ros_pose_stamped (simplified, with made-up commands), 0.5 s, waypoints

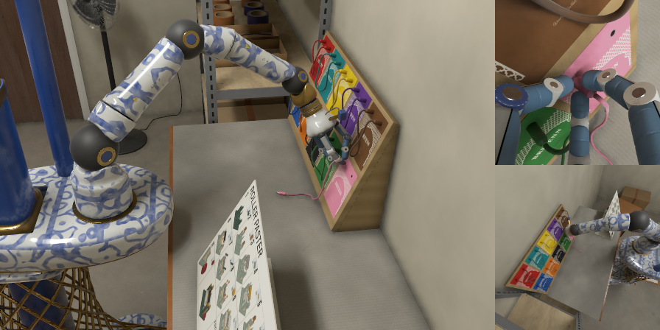R 724 92 178, 46 -41 -79, -88 -25 -39, 9, tips 0 -13 146, 15 5 148, -6 6 146. Base. Camera 327 -1026 963, 10 81 -57, 99 -12 -1
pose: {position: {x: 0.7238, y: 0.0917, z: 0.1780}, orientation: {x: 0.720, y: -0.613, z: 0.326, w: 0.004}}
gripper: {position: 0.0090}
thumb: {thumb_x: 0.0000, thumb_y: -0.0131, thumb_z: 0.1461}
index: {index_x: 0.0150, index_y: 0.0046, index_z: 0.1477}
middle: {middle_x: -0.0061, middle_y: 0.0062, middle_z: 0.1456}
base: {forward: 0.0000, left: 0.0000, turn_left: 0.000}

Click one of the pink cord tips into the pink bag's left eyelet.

pose: {position: {x: 0.7258, y: 0.0915, z: 0.1765}, orientation: {x: 0.720, y: -0.613, z: 0.326, w: 0.003}}
gripper: {position: 0.0000}
thumb: {thumb_x: 0.0000, thumb_y: -0.0136, thumb_z: 0.1464}
index: {index_x: 0.0003, index_y: 0.0022, index_z: 0.1417}
middle: {middle_x: 0.0066, middle_y: 0.0035, middle_z: 0.1387}
base: {forward: 0.0000, left: -0.0001, turn_left: 0.000}
